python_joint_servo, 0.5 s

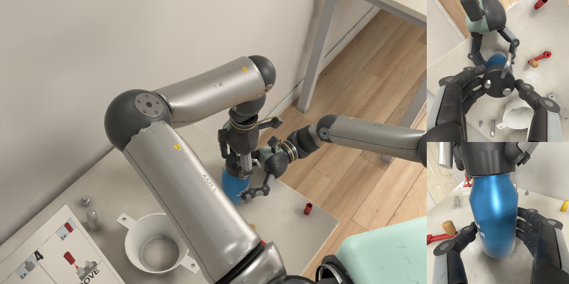R joints 58 12 -90 48 -31 62 120, 529 125 53, -29 95 -10, 96 29 0, 63, tips 0 -42 144, 23 38 146, 0 38 146, -23 38 146. L joints 110 27 -115 103 -70 13 164, 526 133 159, 0 -1 -100, -100 0 0, 58, tips 0 40 145, 23 -30 147, 0 -36 147, -23 -30 147. Torso joints 803. Base. Camera -87 417 1139, 56 -20 -80, -28 -96 4
right.servo_j([1.005, 0.208, -1.568, 0.840, -0.542, 1.079, 2.094])
right.gripper.move(0.063)
right.move_thumb(0.000, -0.042, 0.144)
right.move_index(0.023, 0.038, 0.146)
right.move_middle(0.000, 0.038, 0.146)
right.move_ring(-0.023, 0.038, 0.146)
left.servo_j([1.915, 0.475, -2.015, 1.791, -1.221, 0.232, 2.858])
left.gripper.move(0.058)
left.move_thumb(0.000, 0.040, 0.145)
left.move_index(0.023, -0.030, 0.147)
left.move_middle(0.000, -0.036, 0.147)
left.move_ring(-0.023, -0.030, 0.147)
torso.move(0.803)
base.move(0.000, 0.000, 0.000)

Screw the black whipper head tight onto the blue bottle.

right.servo_j([1.004, 0.209, -1.567, 0.840, -0.542, 1.078, 2.094])
right.gripper.move(0.048)
right.move_thumb(0.000, -0.008, 0.135)
right.move_index(0.023, 0.019, 0.143)
right.move_middle(0.000, 0.019, 0.143)
right.move_ring(-0.023, 0.019, 0.143)
left.servo_j([1.920, 0.473, -2.026, 1.789, -1.211, 0.237, 2.736])
left.gripper.move(0.051)
left.move_thumb(0.000, 0.033, 0.144)
left.move_index(0.023, -0.023, 0.145)
left.move_middle(0.000, -0.032, 0.146)
left.move_ring(-0.023, -0.023, 0.146)
